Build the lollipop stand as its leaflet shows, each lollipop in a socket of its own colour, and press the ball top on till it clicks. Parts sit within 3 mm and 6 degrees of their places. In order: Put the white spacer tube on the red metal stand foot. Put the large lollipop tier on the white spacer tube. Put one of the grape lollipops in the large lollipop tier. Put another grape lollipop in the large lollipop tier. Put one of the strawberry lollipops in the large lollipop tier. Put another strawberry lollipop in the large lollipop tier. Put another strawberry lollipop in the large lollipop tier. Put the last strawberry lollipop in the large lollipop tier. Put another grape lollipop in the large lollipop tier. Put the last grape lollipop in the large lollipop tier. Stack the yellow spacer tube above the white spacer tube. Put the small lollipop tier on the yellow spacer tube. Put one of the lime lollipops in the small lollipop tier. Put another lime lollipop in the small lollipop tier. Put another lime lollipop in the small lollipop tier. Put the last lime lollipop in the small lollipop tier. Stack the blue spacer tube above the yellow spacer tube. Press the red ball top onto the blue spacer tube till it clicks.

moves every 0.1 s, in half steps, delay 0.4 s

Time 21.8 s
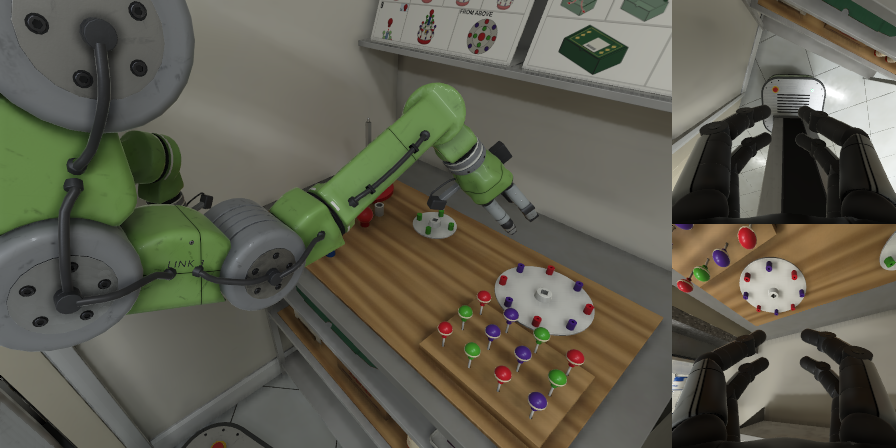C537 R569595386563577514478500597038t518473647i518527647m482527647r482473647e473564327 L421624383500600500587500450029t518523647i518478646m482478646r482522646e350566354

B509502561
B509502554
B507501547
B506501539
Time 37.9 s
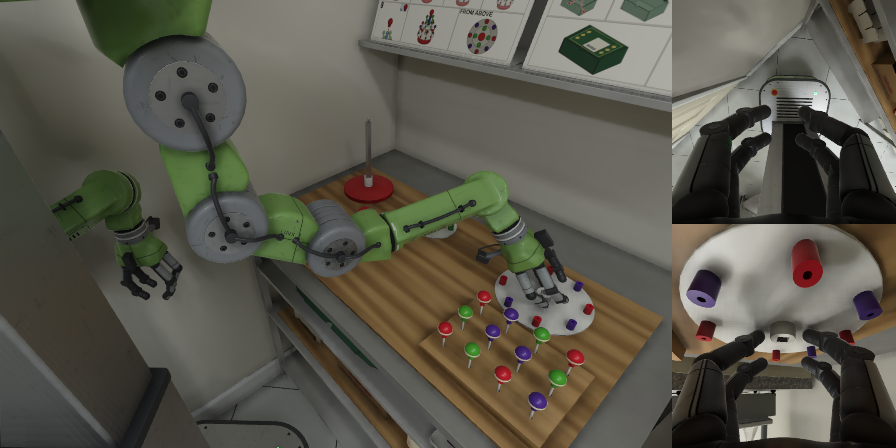C537 R600642378560577476538500592042t518471646i518529646m482529647r482472646e492591364 L394646393500600500600500494029t518523647i518478646m482478646r482522646e343588336

Rt500502500i500488500m500490500r500510500
Rt500504498i500494498m500495498r500505498
R500502498t500510495i500486493m500489494r500511494
Rt500516493i500480490m500484491r500516491
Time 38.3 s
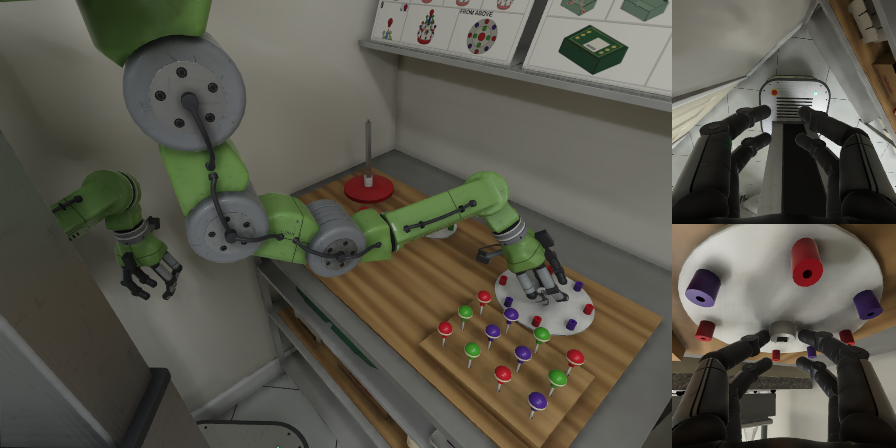C537 R600642378560577476538500592027t518479647i518522647m482520647r482479646e492591363 L394646393500600500600500494029t518523647i518478646m482478646r482522646e343588336

R498496498m500487493r500513494
R494478503500498500500t500517494i500478491m500490496r500509496
R491454511500494500500t500514496i500481493m500494498r500505499
R478438531500486500500t500512496i500484494m500497499r500503499
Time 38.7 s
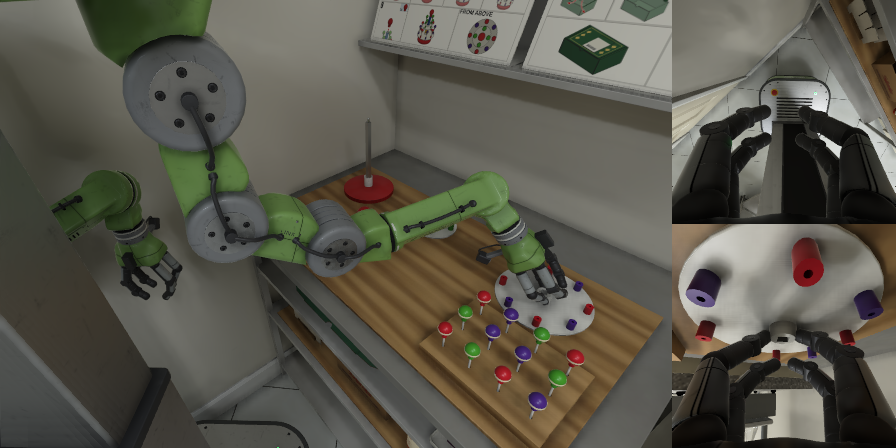C537 R600642378560577476538500592023t518480646i518519646m482509643r482490643e492591363 L394646393500600500600500494029t518523647i518478646m482478646r482522646e343588336

R460436551500482500500t500510497i500486495m500499500r500501500
R450438567500478498500t500512496i500483494m500496499r500504499
R447442573500476500500t500514495i500481493m500494497r500506498
R445448575500476500500t500516494i500479492m500491496r500508496
